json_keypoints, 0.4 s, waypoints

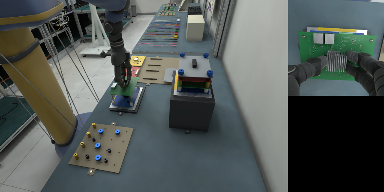R 504 -354 111, 1 0 -100, 31 95 0, 35, tips 0 -28 176, 15 29 178, -15 29 178. Base. Camera 570 -1029 538, 3 78 -62, 99 -10 -7
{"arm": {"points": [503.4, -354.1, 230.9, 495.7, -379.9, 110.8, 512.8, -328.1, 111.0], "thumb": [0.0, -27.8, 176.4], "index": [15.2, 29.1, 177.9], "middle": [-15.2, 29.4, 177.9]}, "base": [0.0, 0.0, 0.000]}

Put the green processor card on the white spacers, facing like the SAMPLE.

{"arm": {"points": [503.4, -354.4, 191.5, 497.9, -373.1, 71.5, 510.4, -335.5, 71.6], "thumb": [0.0, -13.2, 171.5], "index": [15.2, 17.3, 174.3], "middle": [-15.2, 17.6, 175.0]}}
